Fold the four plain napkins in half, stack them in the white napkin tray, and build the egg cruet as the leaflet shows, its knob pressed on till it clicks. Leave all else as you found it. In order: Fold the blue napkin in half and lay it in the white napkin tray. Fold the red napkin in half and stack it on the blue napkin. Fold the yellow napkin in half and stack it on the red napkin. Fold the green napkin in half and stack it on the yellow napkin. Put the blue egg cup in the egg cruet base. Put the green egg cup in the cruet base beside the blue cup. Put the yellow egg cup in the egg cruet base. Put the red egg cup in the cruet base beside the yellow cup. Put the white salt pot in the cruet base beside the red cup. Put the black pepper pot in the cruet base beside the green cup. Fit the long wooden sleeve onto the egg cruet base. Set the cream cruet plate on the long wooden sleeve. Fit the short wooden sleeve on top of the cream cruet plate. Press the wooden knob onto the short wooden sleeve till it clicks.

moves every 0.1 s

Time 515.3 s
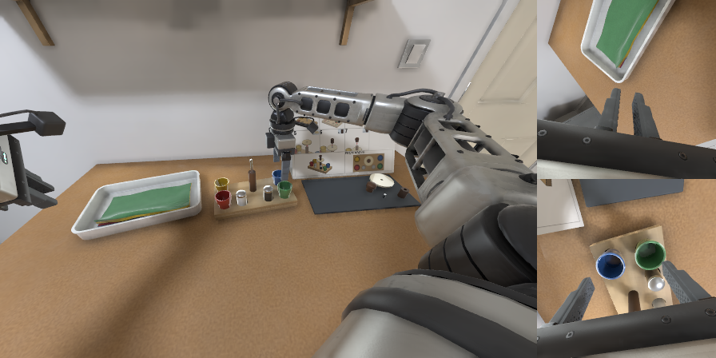C538 R509583369500600500519500402095e572531331 L401555309471587541550550429018e387504220 E465538

R545501504
R546501505500496500500
R546501505500492500500
R546502505500488500500
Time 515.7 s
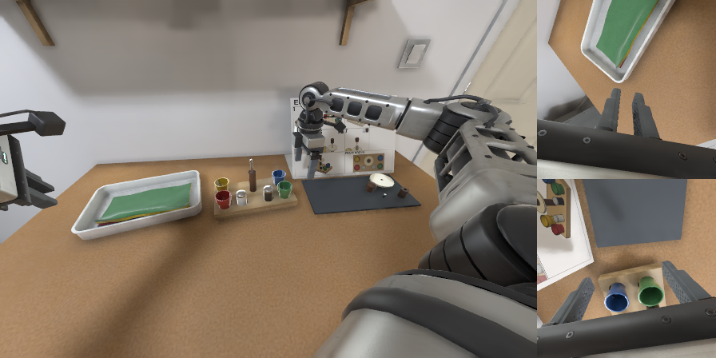C538 R530583371500600500524500403095e585532324 L401555309471587541550550429018e387504220 E465538

R546503506500486500500
R546503506500485500500
R546503506500485499500
R546503506500485499500
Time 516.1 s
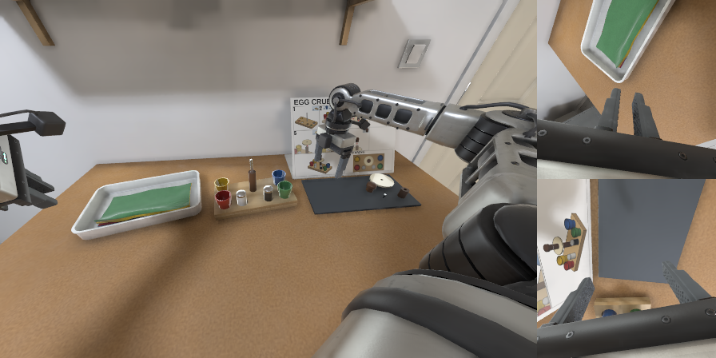C538 R550584373500600500545500410095e595533316 L401555309471587541550550429018e387504220 E465538

R546503506499485500500
R546503506499485500500
R546503506500484500500
R546502506501484500500
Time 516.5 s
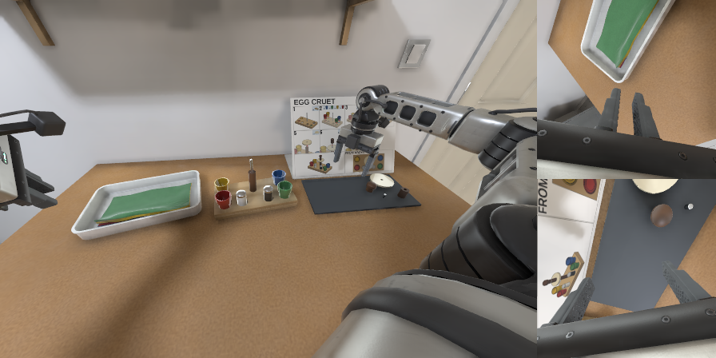C538 R570586376500600499564500423095e600533311 L401555309471587541550550429018e387504220 E465538

R546503506500485500500
R545505506500485499500
R544507506500485499500
R541510505500490500500
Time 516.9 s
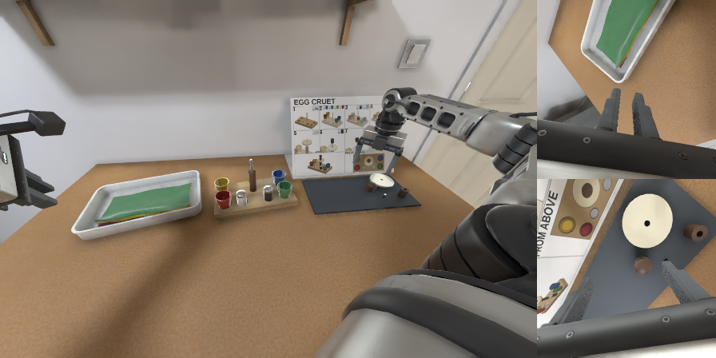C538 R590588379500600499579500439095e603533308 L401555309471587541550550429018e387504220 E465538

R537512505500495500500
R532514505
R525513505
R514508503
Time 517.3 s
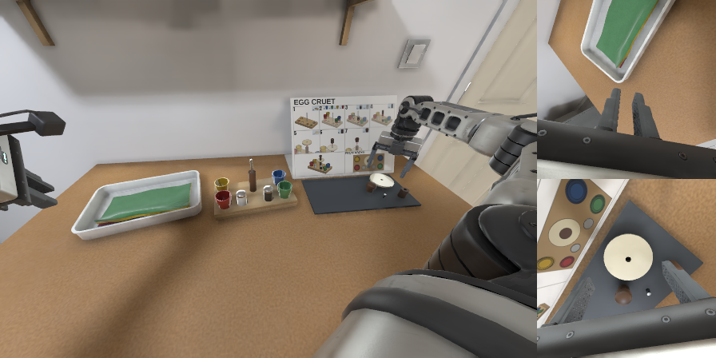C538 R603593380499600499582500442095e602534309 L401555309471587541550550429018e387504220 E465538

R505502501
hold
hold
R500503500
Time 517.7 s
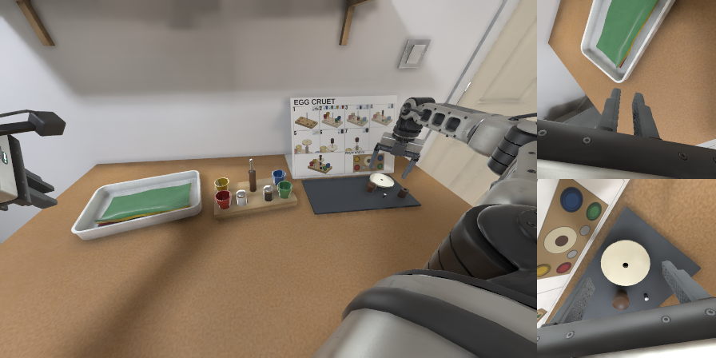C538 R605594381500600499582500442095e602534309 L401555309471587541550550429018e387504220 E465538

R500506501
R500510501
R499512501
R499513500
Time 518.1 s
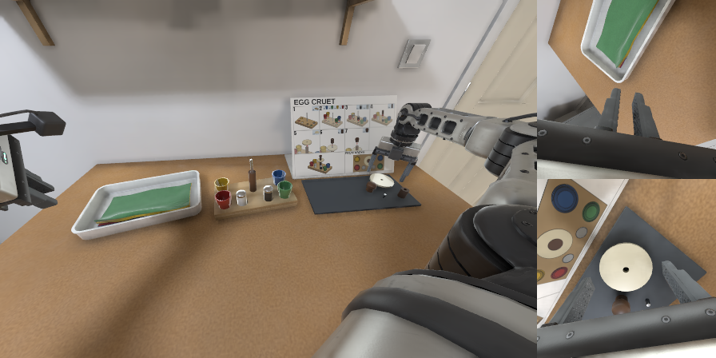C538 R605598381500600499582500442095e601534310 L401555309471587541550550429018e387504220 E465538

R500513500
R500514500
R500513501
R500510501
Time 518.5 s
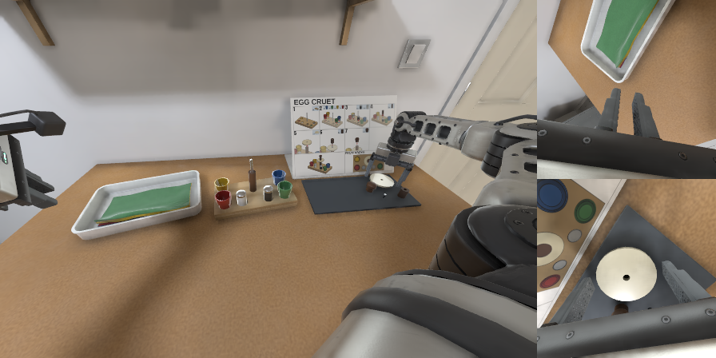C538 R605604381500600499582500442095e600535311 L401555309471587541550550429018e387504220 E465538

R500507500
R500504499
hold
R500500500
hold
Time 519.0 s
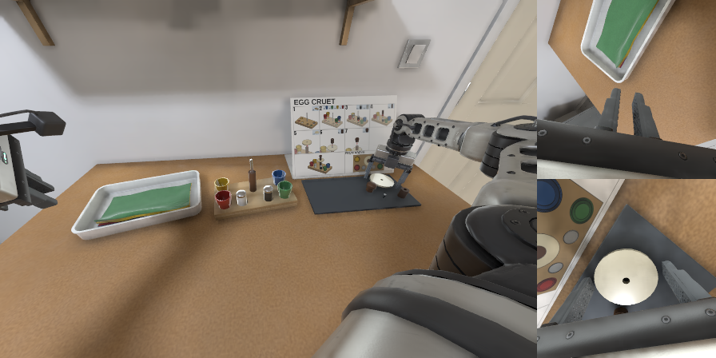C538 R605605381500600499582500442095e600535311 L401555309471587541550550429018e387504220 E465538

R500500500500499500496
hold
R500500500500500500496
R500500500500500500496
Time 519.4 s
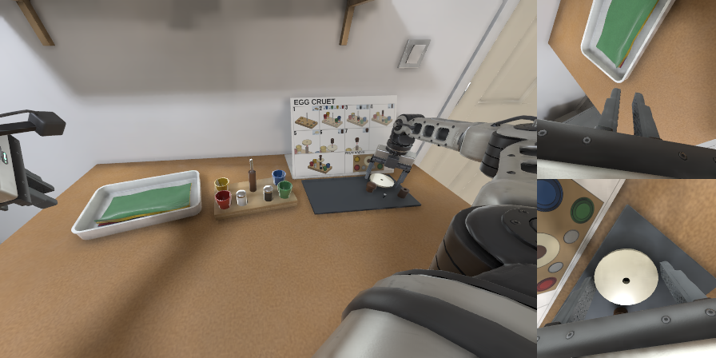C538 R605605381500600499582500443087e600535311 L401555309471587541550550429018e387504220 E465538

R500500500500500500496
R500500500500500500496
R500500500500500500496
R500500500500500500496
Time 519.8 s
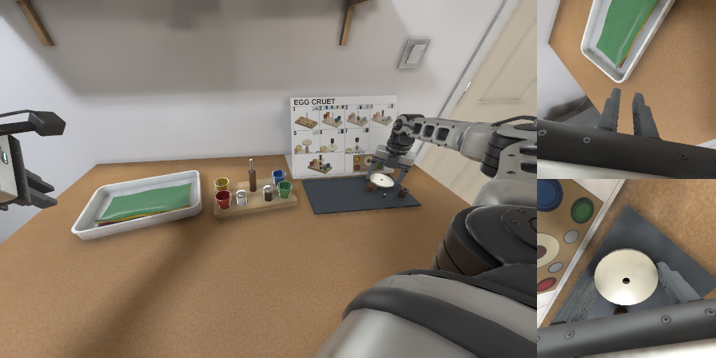C538 R605605381500600499582500443081e600535311 L401555309471587541550550429018e387504220 E465538

R500500500500500500496
R500500500500500500496
hold
R500500500500500500496
hold
R500500500500500500505
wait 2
R500496500
R500492500
R500488500
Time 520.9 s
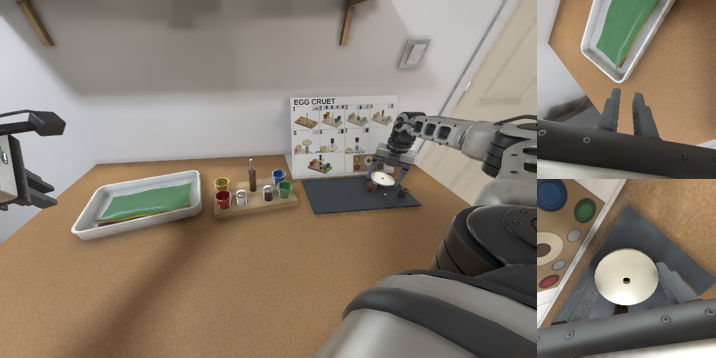C538 R605603381500600499582500443079e600535311 L401555309471587541550550429018e387504220 E465538

R500485500
R500483500
R500484500
R500487500
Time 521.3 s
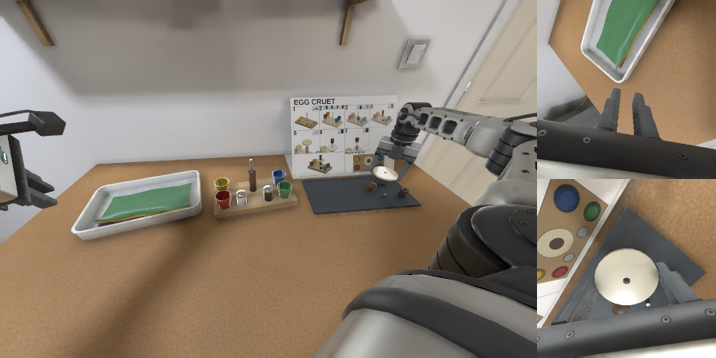C538 R605596381500600499582500443079e601534310 L401555309471587541550550429018e387504220 E465538

R500490500
hold
hold
R500500500
hold
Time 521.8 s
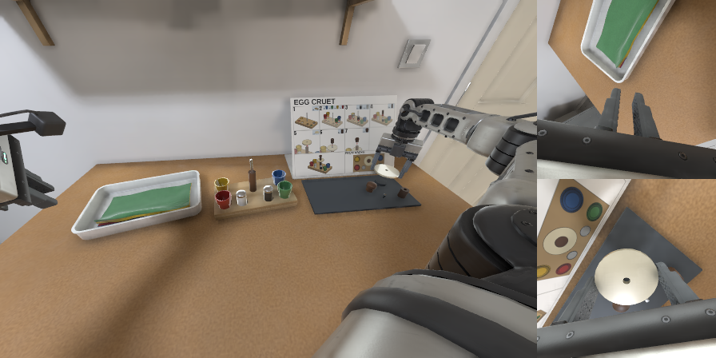C538 R605595381500600499582500443079e601534309 L401555309471587541550550429018e387504220 E465538

R499498500
R494492499500502500500
R488485497500504500500
R483480495500505500500
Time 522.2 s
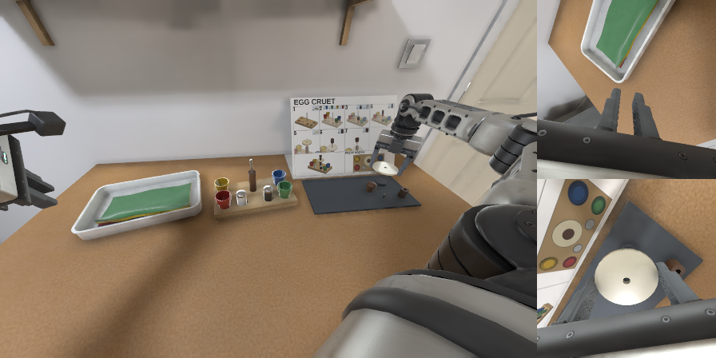C538 R601590380500600500580500440079e602534309 L401555309471587541550550429018e387504220 E465538

R479479495500507500500
R474481495500508500500
R470483495500508500500
R468487495500509500500
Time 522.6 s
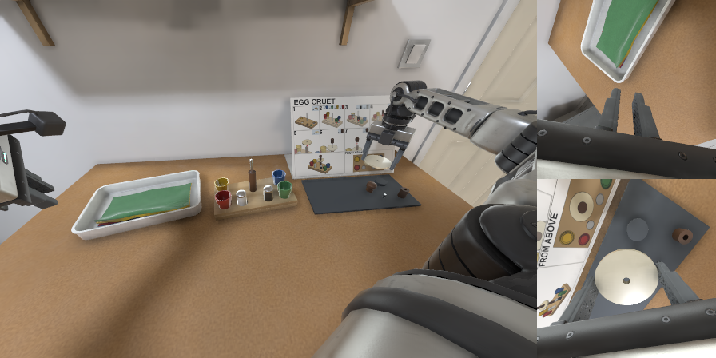C538 R590582378500600500572500431079e603533307 L401555309471587541550550429018e387504220 E465538

R466490495500509501500
R464492495500509501500
R463492495499509500500
R463492496499509500500
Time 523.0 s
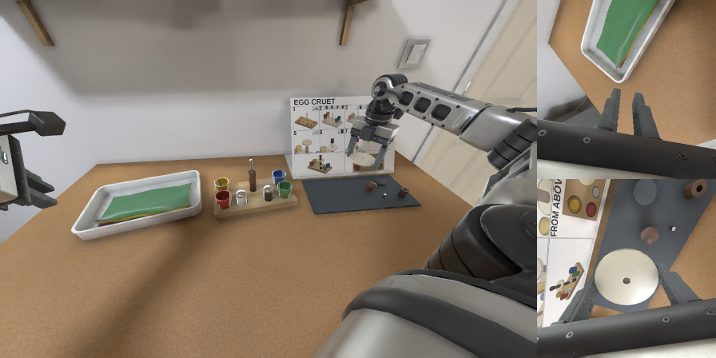C538 R574579376500600499562499422079e601533309 L401555309471587541550550429018e387504221 E465538

R463493496500509500500
R463493495500509501500
R464493495500509501500
R464493495500509500500
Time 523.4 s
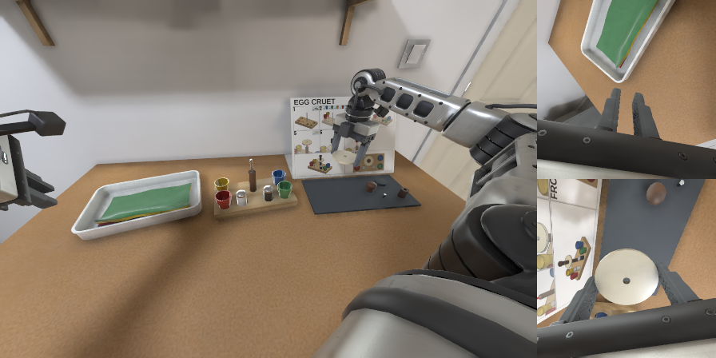C538 R559576374500600500551500414079e598533314 L401555309471587541550550429018e387504221 E465538

R464492495500509500500
R464492495500509500500e486496513 Le500500500
R464492495500509500500
R463492496500509501500
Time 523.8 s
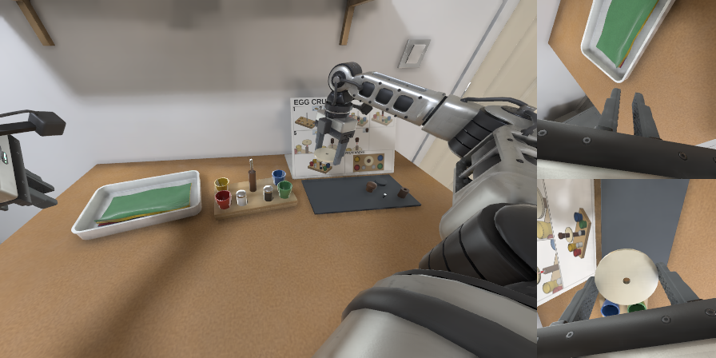C538 R545573372500600500540500409079e592532319 L401555309471587541550550429018e387504220 E465538

R463493496500509501500
R463493495500509500500
R464493495500509500500
R464493495500509500500
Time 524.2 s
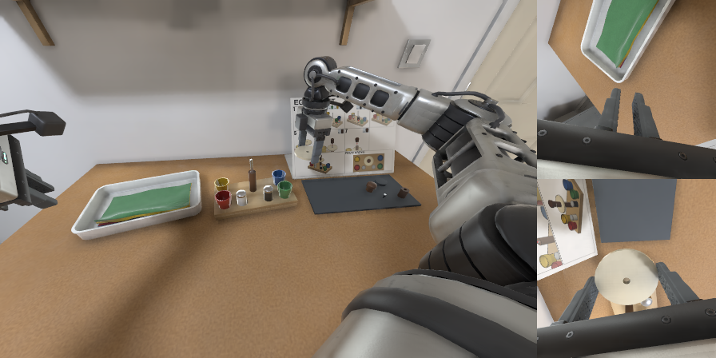C538 R529570370500600500528500404079e584531325 L401555309471587541550550429018e387504220 E465538

R464494496500509500500
R463495496500506501500
R463497496
R463499496
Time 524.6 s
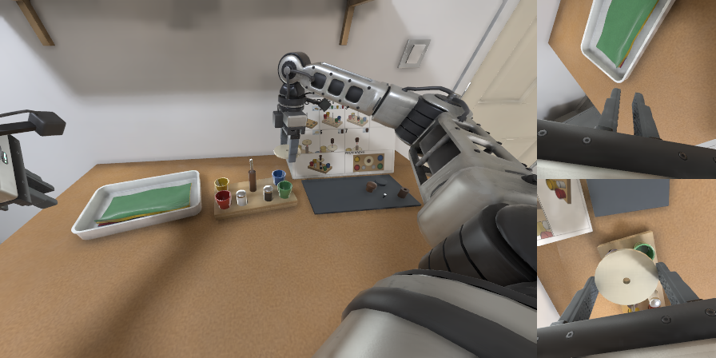C538 R514568368499600500519500402079e573530331 L401555309471587541550550429018e387504220 E465538

R463500497500500500500
R463500497
R464501497e471495508
R466503497
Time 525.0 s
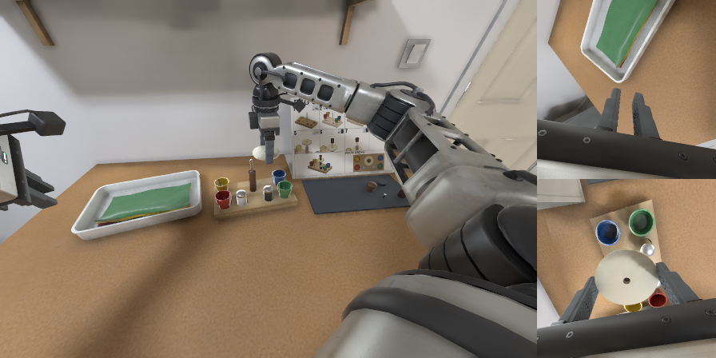C538 R496568367499600500519500402079e561529335 L401555309471587541550550429018e387504220 E465538

R470504497
R477508497
R484510498
R492506499
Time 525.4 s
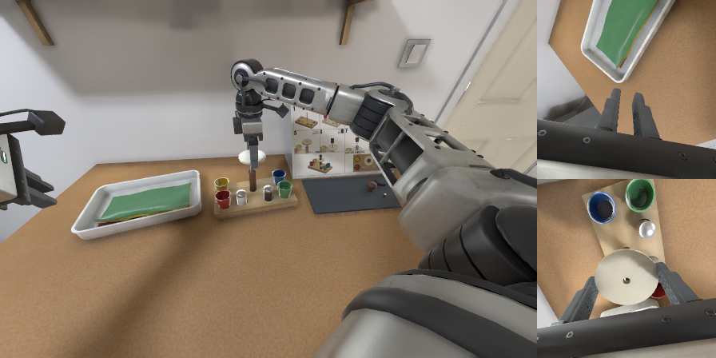C538 R487571366499600500519500402079e552529337 L401555309471587541550550429018e387504220 E465538

R497502499
hold
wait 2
R500500501
R500501501
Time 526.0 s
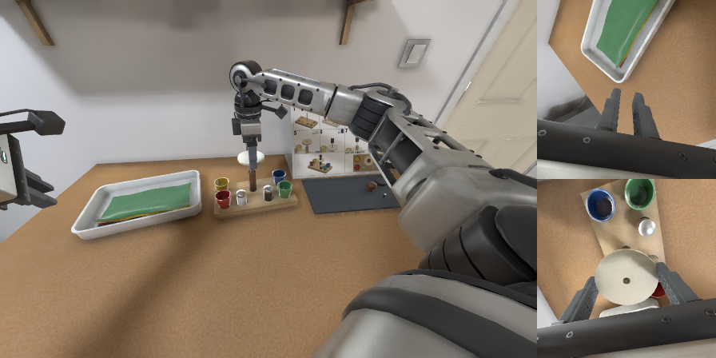C538 R487572366499600500519500402079e552529337 L401555309471587541550550429018e387504220 E465538

R500503500
R500503500
R501503500
R500502500
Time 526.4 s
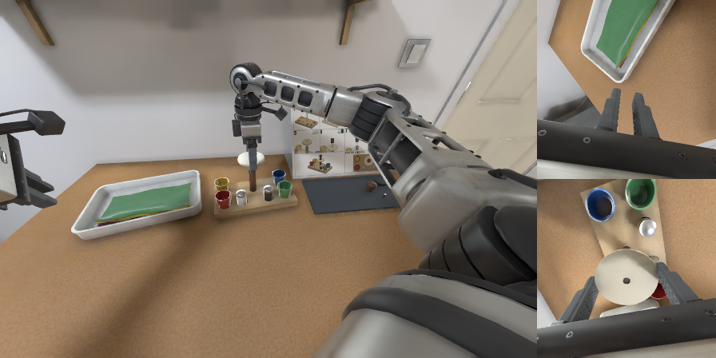C538 R487573366499600500519500402079e552530337 L401555309471587541550550429018e387504220 E465538

R500502500
R500503500
R500503500
R500503500
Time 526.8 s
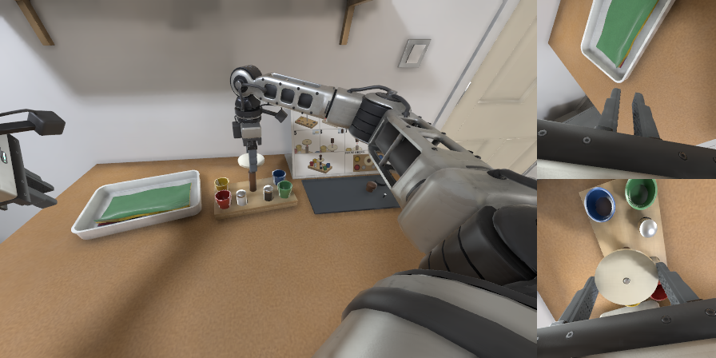C538 R487574366499600500519500402079e552531337 L401555309471587541550550429018e387504220 E465538

R500504500
R501505500
R500506500
R500506500
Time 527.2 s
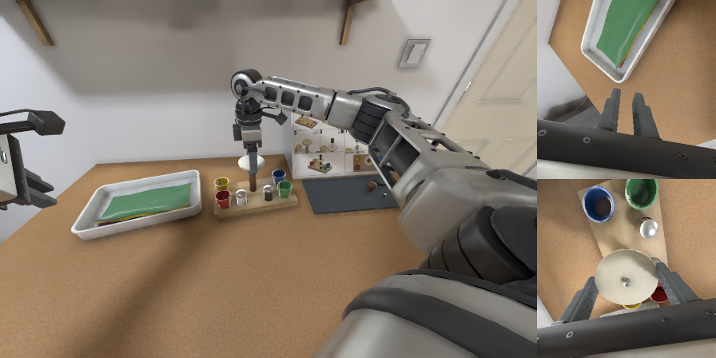C538 R487576366499600500519500402079e552531337 L401555309471587541550550429018e387504220 E465538

R500506500
R500505500
R500505500
R500506500
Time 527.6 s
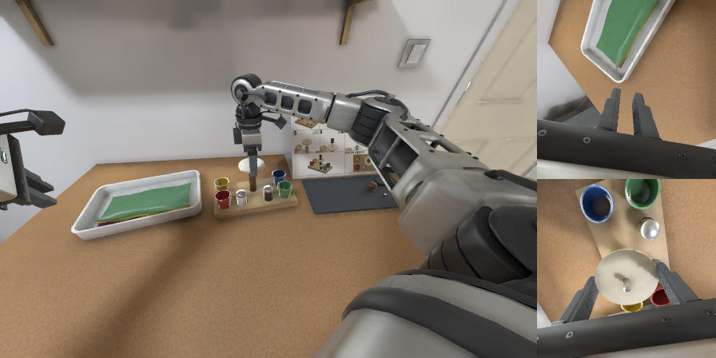C538 R487579366499600500519500402079e552532337 L401555309471587541550550429018e387504220 E465538

R500506500
R500506500
R500505500
R500505500
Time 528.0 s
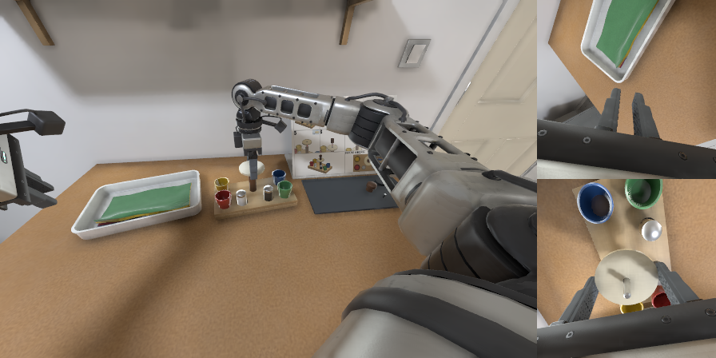C538 R487581366499600500519500402079e553533337 L401555309471587541550550429018e387504220 E465538

R500504500
R500504500
R500503500
R500503500
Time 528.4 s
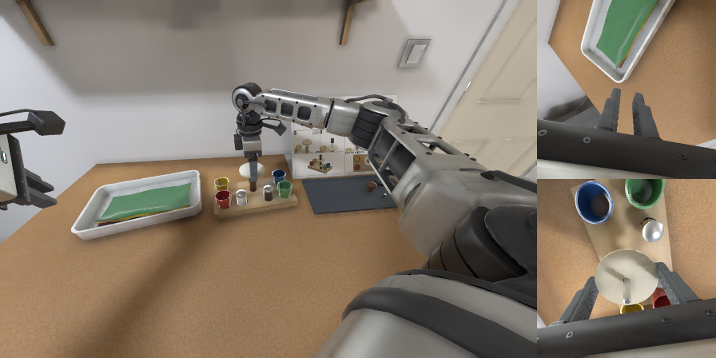C538 R487583366499600500519500402079e553534337 L401555309471587541550550429018e387504220 E465538

R500503500
R500504500
R500504500
R501504500
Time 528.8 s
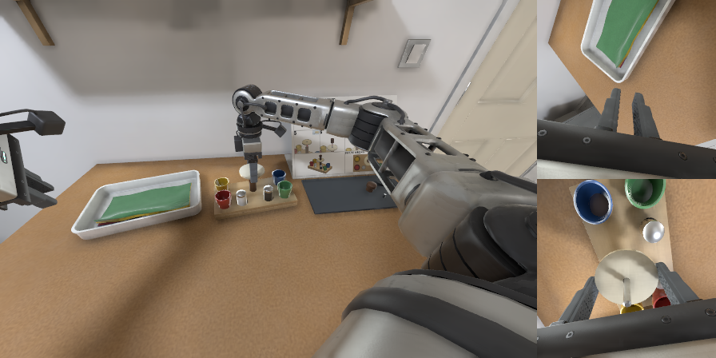C538 R487584366499600500519500402079e553535337 L401555309471587541550550429018e387504221 E465538

R500500500
hold
hold
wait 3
R500500500500500500517
